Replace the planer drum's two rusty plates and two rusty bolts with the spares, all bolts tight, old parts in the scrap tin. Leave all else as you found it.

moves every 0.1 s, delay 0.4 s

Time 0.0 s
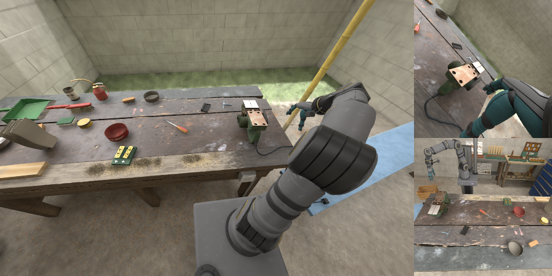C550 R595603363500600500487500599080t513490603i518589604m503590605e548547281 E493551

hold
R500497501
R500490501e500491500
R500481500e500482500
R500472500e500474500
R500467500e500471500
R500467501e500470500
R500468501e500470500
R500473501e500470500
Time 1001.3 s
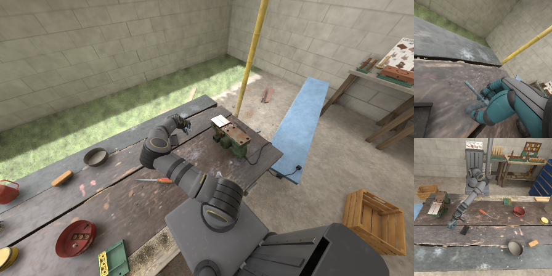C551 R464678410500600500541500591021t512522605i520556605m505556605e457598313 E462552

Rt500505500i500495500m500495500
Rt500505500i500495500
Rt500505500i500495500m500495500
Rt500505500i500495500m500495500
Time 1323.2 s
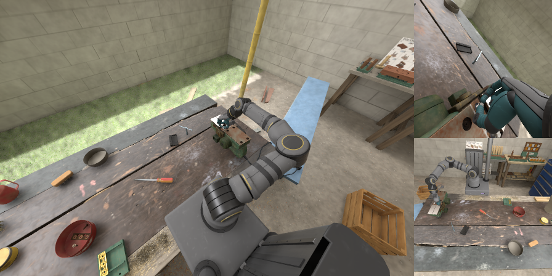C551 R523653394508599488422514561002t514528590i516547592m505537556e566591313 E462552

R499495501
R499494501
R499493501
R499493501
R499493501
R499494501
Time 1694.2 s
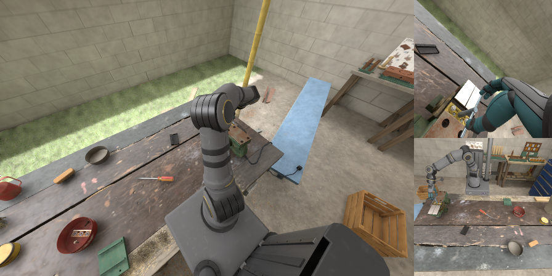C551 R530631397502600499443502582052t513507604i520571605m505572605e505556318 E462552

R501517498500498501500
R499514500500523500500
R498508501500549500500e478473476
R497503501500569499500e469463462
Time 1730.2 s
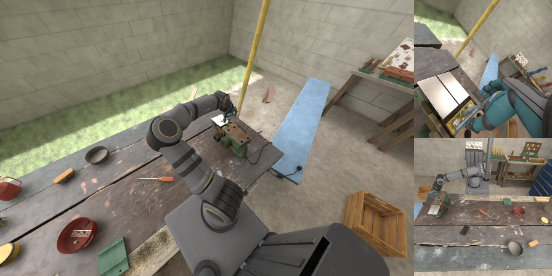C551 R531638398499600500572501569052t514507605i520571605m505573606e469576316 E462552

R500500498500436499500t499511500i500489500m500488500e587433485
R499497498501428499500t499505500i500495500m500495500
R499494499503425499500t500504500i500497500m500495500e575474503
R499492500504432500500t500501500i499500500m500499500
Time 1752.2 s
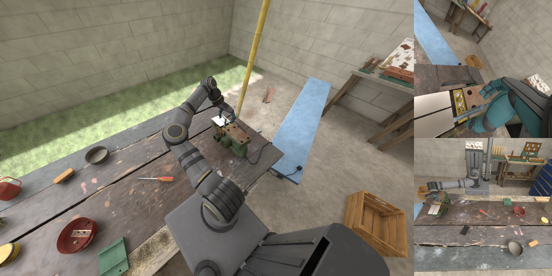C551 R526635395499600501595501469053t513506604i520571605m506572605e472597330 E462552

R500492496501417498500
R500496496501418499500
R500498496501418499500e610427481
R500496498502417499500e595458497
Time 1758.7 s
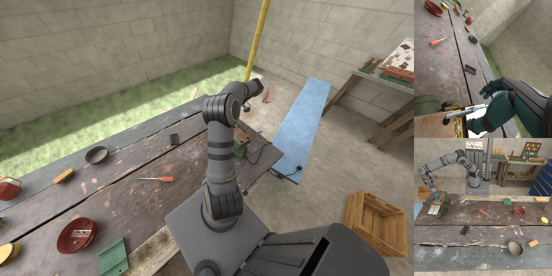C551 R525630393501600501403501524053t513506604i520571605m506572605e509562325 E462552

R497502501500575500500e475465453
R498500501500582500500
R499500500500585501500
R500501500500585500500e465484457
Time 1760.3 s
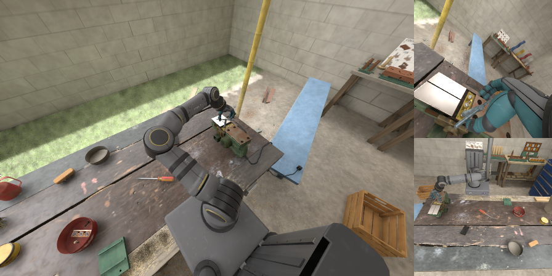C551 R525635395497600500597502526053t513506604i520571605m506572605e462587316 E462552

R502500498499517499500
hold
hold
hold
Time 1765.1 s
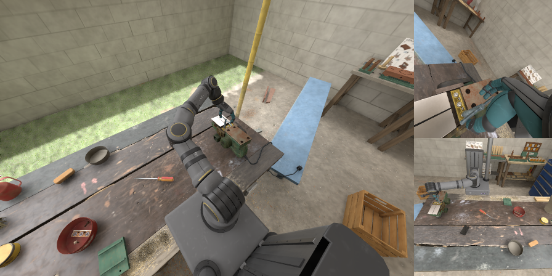C551 R526636395500600501584500446053t513506604i520571605m506572605e474598333 E462552

R498489498500415498500e482442446
R499489497500415498500e507422450
R500490496501416497500e539404456
R500493496501417498500e575398464
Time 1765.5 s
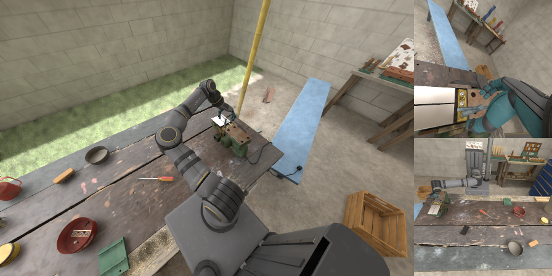C551 R526634395498600501600502495053t513506604i520571605m506572605e467596326 E462552

R500497496501418499500e602408474
R500498497501418499500e608433487
R500495498502417499500
R500492500504415500500
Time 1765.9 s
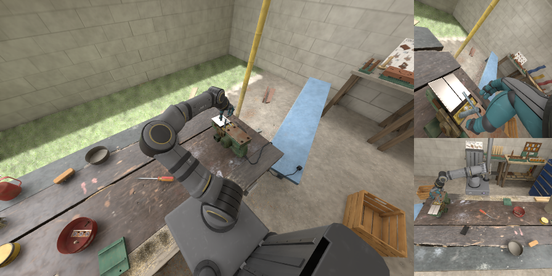C551 R525631395498600499567502575053t513506604i520571605m506572605e466576311 E462552

R501491500504414501500e542512539
R502494500503413502500e531527553
R502497500501413502500e528537559
R503502498500422502500
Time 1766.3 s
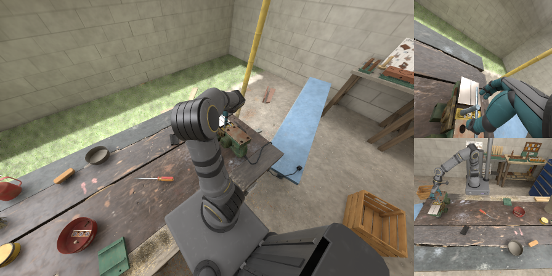C551 R525632393500600496488504599053t513506604i520571605m506572605e494552306 E462552

R503507498499445502500
R502512497
R501516498
R500517499
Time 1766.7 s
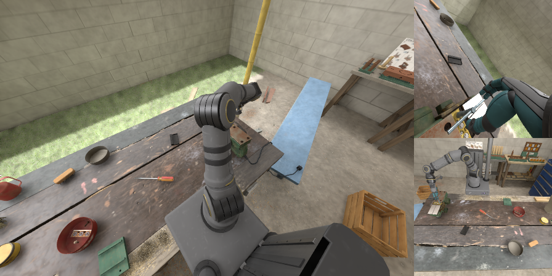C551 R525630394502600501415502553053t513506604i520571605m506572605e505557318 E462552

hold
hold
hold
hold
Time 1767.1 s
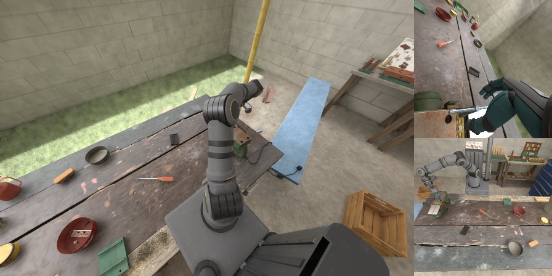C551 R525633393501600501402500519053t513506604i520571605m506572605e510564328 E462552

hold
R498500501500525500500
R498500501500550500500e482474471
R497499501500571500500
R498499500500581501500
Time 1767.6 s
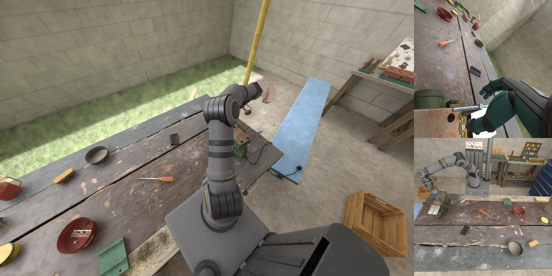C551 R526635393500600500402500519053t513506604i520571605m506572605e510566329 E462552

R499500501501584501500e473469446
R500501501500586501500
R500502501500585500500e449497466
R500501502501584500500
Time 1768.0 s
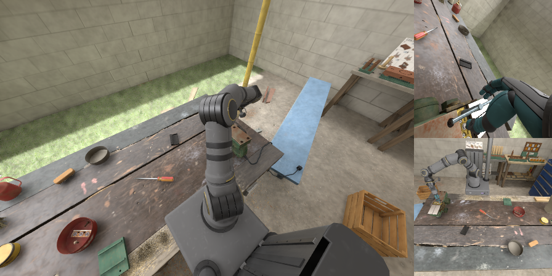C551 R525636394501600500415501553053t513506604i520571605m506572605e506560323 E462552

R500498504502581498500
R500494505503580497500
R500492506503580497500
R500493505502582497500e442604529
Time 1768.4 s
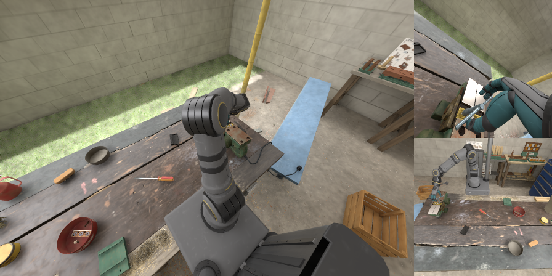C551 R525636394500600497487503599053t513506604i520571605m506572605e497553309 E462552

R501497503501585497500e475592539
R502500501500586497500
R503502499499587497500
R504502498499586497500
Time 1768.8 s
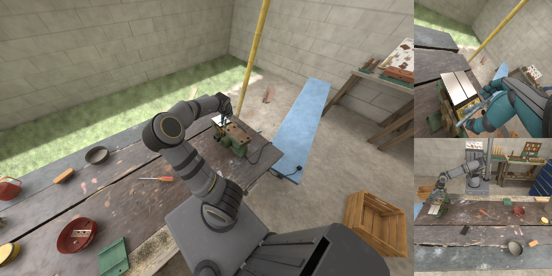C551 R526636394497600498565503576053t513506604i520571605m506572605e469571310 E462552

R504501497498569498500e548519547
R503500498498544498500e535510530
R501499498498505499500
R499498500499467500500
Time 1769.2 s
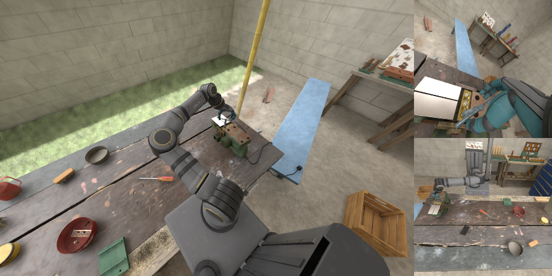C551 R526635395498600501600502499053t513506604i520571605m506572605e465595323 E462552

R497495500499438501500e457487459
R497492500500423500500
R497490499500417499500
R498489498500415498500
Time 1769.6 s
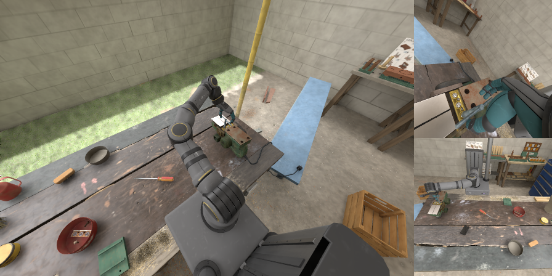C551 R526636395501600501584500446053t513506604i520571605m506572605e475599333 E462552

R499489497500415498500e513417451
R500491496501416498500e546402458
R501494496501417498500
R501498496501419499500
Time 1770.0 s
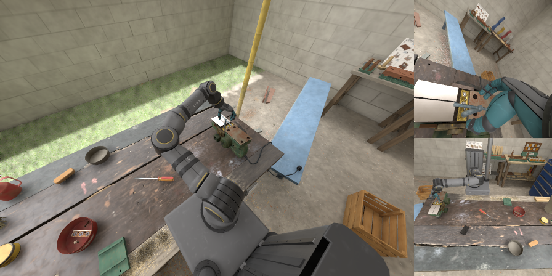C551 R525634395498600500599502511053t513506604i520571605m506572605e464593321 E462552

R500498497501418499500e605439489
R500495498503416499500
R500491500504414500500
R501491500504413501500e538515542
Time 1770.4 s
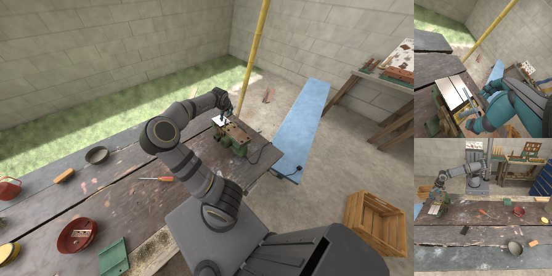C551 R525631395498600499555502584053t513506604i520571605m506572605e472566308 E462552

R501494500502413502500
R502498499501413502500
R503503498500427503500
R503508498499451503500
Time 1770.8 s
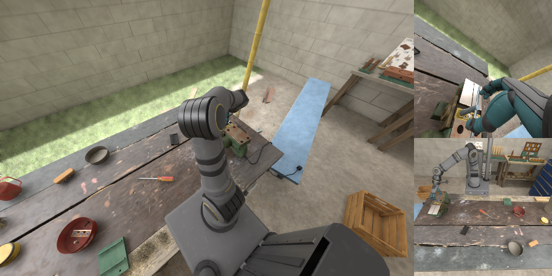C551 R525631393501600497473503596053t513506604i520571605m506572605e499552308 E462552

R502513498
R501517498
R500516499500510500500
R499511501500536500500e486484483
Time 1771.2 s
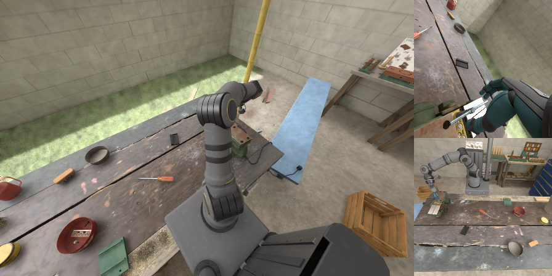C551 R525630393502600501408502540053t513506604i520571605m506572605e508560323 E462552

R498505501500560500500e477471466
R498501501500576500500e473466453
R498500501500583500500
R499500501500585501500
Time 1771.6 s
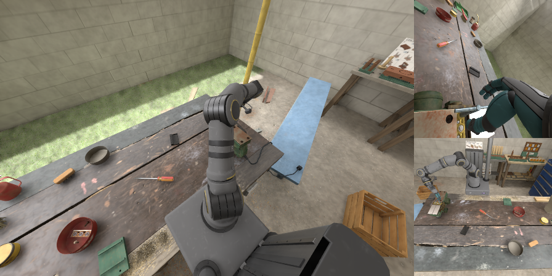C551 R526634393500600500402500521053t513506604i520571605m506572605e510565328 E462552

R499501500500585501500e462486458
R500502501501584500500
R500500503502583499500
R500496505503581498500
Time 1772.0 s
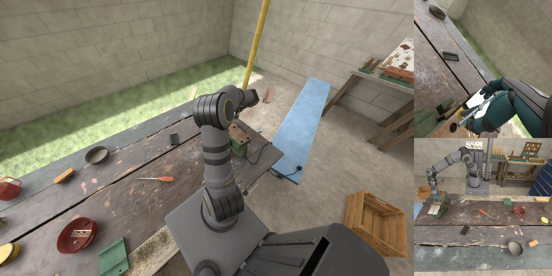C551 R525636394501600500436501577053t513506604i520571605m506572605e503556317 E462552

R500492506503580497500
R499492506503581497500
R500495504502583497500e459600535
R501499502500585497500e491583545
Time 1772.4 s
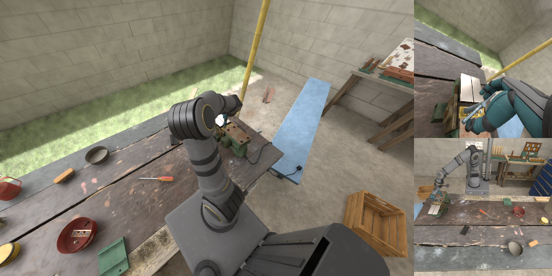C551 R525638393499600496519504598053t513506604i520571605m506572605e488555308 E462552

R503501500499587497500
R504502499499587498500
R504502498498580498500
R503501497498557498500
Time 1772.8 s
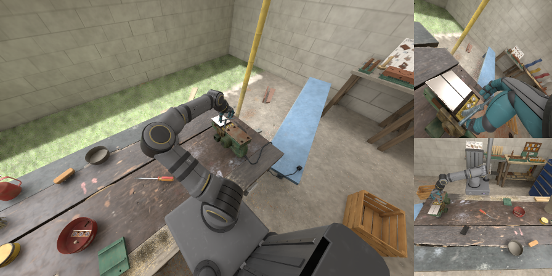C551 R525635395497600500585503552053t513506604i520571605m506572605e463582314 E462552

R502500497498533498500
hold
hold
hold
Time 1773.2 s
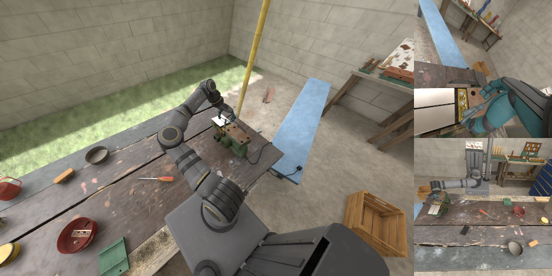C551 R526636395499600501594502467053t513506604i520571605m506572605e470598329 E462552

hold
hold
R500498501500475501500e479499484
R499497501500450501500
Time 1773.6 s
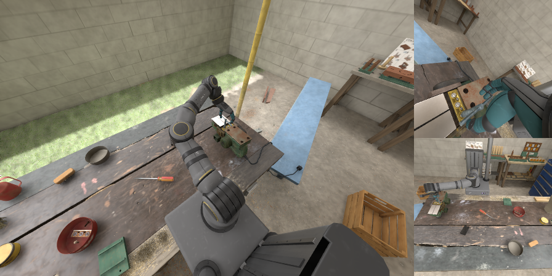C551 R526636395501600500581499442053t513506604i520571605m506572605e477599334 E462552

R497494501500429501500e451485452
R497491499500419499500e456472446
R498489499501416498500e470454444
R499488498501415498500e493432447
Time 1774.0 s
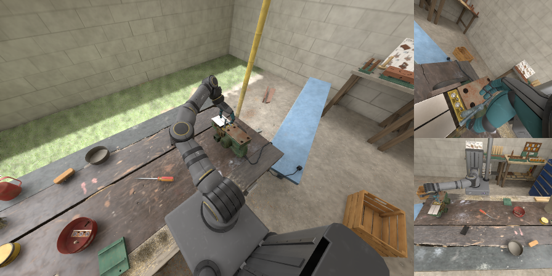C551 R526636395500600500583500444053t513506604i520571605m506572605e476599334 E462552

R499489497501415498500e522411453
R500491496501417498500
R500495496501418498500
R500498496501419499500
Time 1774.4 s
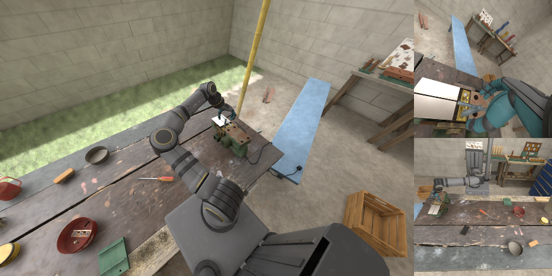C551 R525634395498600500598502518053t513506604i520571605m506572605e463592320 E462552

R500497497502417499500e600448494
R500493499503416499500
R500491500504414500500
R501493500503413501500
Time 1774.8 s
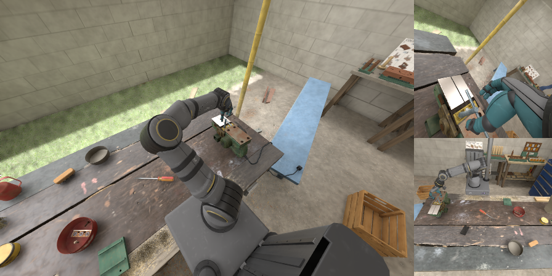C551 R525631394498600498549502587053t513506604i520571605m506572605e474564308 E462552

R502496500502413502500e529532556
R503499499500415502500e528540558
R503504498499434503500
R502510497499458502500
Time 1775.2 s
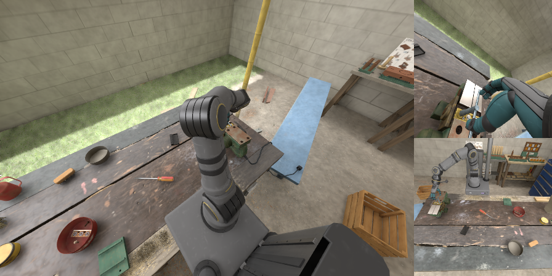C551 R525631393501600498467503594053t513506604i520571605m506572605e500552309 E462552

R502515497499480502500
R501518498499494501500
R500515500500518501500
R499510501500544500500e484480478
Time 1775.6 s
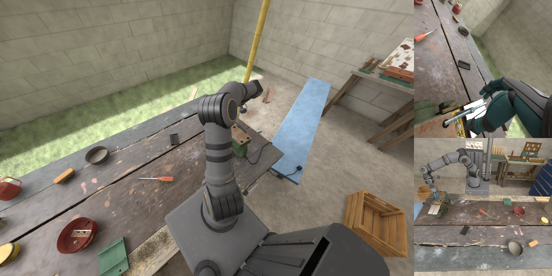C551 R525630394502600501407502535053t513506604i520571605m506572605e508561324 E462552

R498504501500566500500e476468461
R497500501500578500500e473465450
R498500501500584501500
R499500501500586501500
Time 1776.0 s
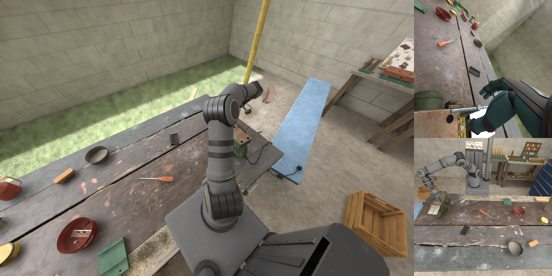C551 R526635393500600500402500522053t513506604i520571605m506572605e510565328 E462552

R500501500500585500500e455492463
R500501501501584500500
R500498504502582499500
R500495506503580498500
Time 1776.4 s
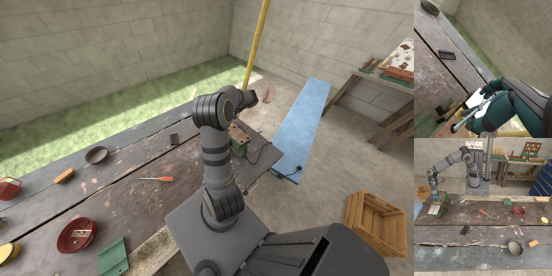C551 R525636394501600500441501581053t513506604i520571605m506572605e503555316 E462552

R500492507503580497500
R500493505503582496500e435606527
R500497503501584496500e469596538
R501500501500586497500
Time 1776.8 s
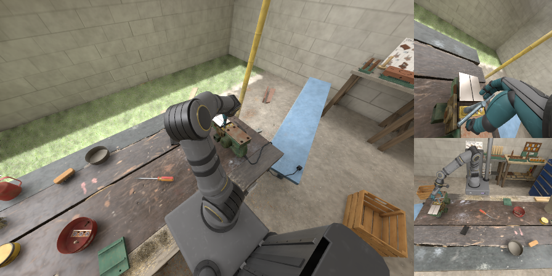C551 R525638393498600496525504597053t513506604i520571605m506572605e486557308 E462552

R503502500499587497500
R504502498499587498500e545535556
R504501497498574498500
R503500497498550498500
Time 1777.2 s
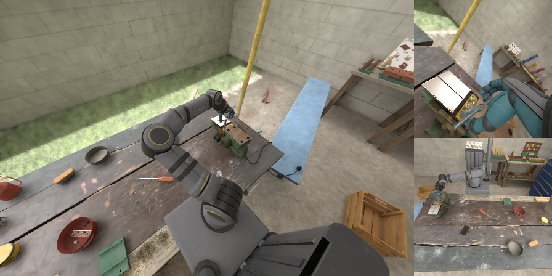C551 R525635395497600500589502546053t513506604i520571605m506572605e462585315 E462552

R501499498498513499500
R499498499499474500500
R498496500500443500500e459490463
R497493500500425500500
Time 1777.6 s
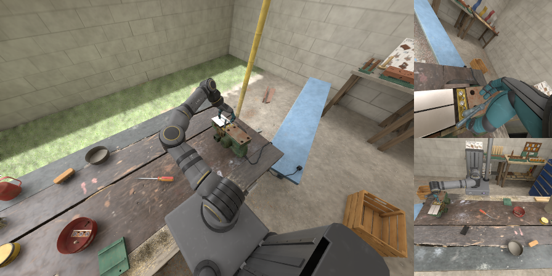C551 R526636395499600502592502461053t513506604i520571605m506572605e471598330 E462552

R498490499500417499500
R498488498500415498500e481442446
R499489497500415498500e507422451
R499490496501416497500e538405457
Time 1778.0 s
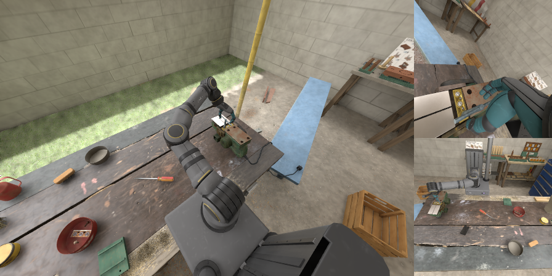C551 R526636395499600501594501465053t513506604i520571605m506572605e470598329 E462552

R500493496501417498500
R501497496501419498500
R501498497501418499500e607433487
R500495498502417499500
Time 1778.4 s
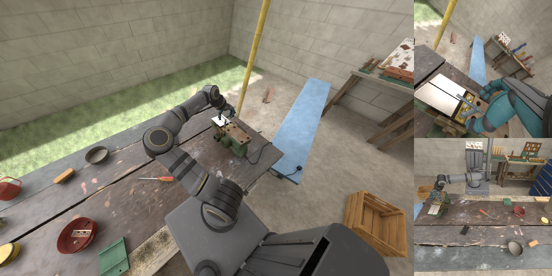C551 R525632395498600500587502549053t513506604i520571605m506572605e463584314 E462552

R500492500503415500500
R500491501504414501500e542511540
R501494500503413502500e531526553
R502498499501413502500
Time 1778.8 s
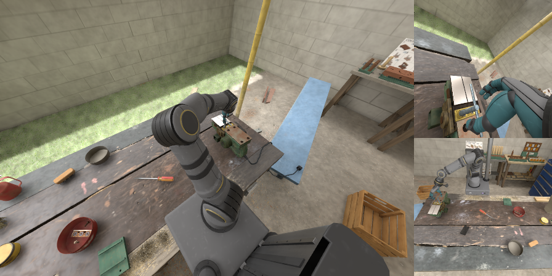C551 R525633394499600497520503598053t513506604i520571605m506572605e487555306 E462552

R503502498500422502500
R503507497499445502500
R503512497
R501516498
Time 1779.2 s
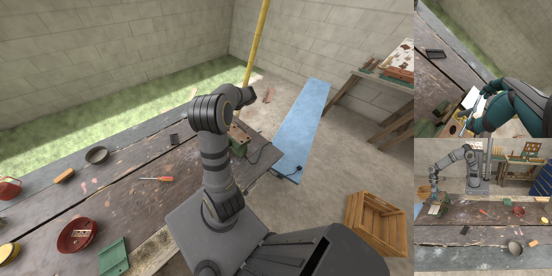C551 R525630394502600499438502578053t513506604i520571605m506572605e503554314 E462552

R500517499
hold
R500507500
hold
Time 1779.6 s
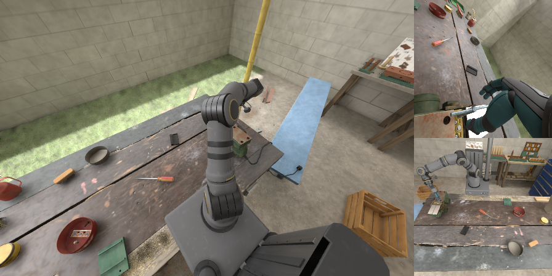C551 R525631393501600501403501522053t513506604i520571605m506572605e509564327 E462552

hold
hold
R499500501500525500500
R498500502500550500500e482475471
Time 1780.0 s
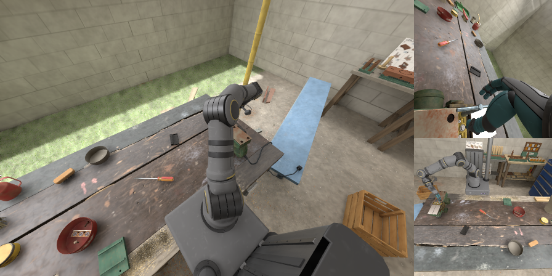C551 R526636393500600500402500519053t513506604i520571605m506572605e510566329 E462552

R498499502500571500500
R498499501500581501500
R499499501501584501500e473469447
R499501500500586501500
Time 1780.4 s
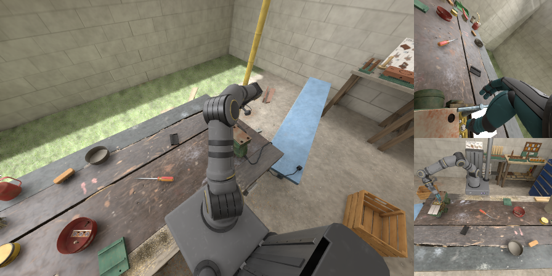C551 R525636393501600500402500522053t513506604i520571605m506572605e510565329 E462552

R500502500500585500500e448496466
R500501501501584500500
R500498504502581498500
R500494506503579497500
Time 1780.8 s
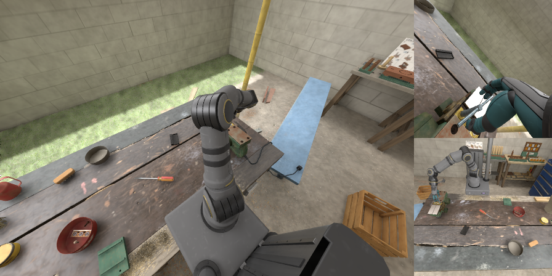C551 R525636394501600499445501584053t513506604i520571605m506572605e502555315 E462552

R499492507503580496500
R500494505502582497500
R501497503501585497500e476592539
R502500501500587497500
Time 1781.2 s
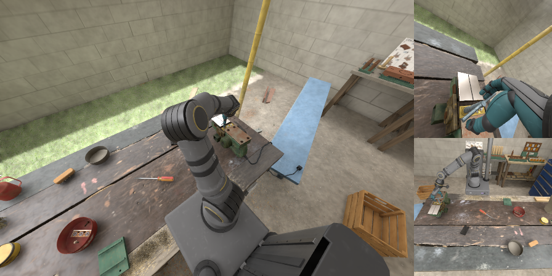C551 R525638393498600496530504595053t513506604i520571605m506572605e484558308 E462552

R503502499499587497500
R504502498499587498500
R504501497499569498500
R503500497498544498500
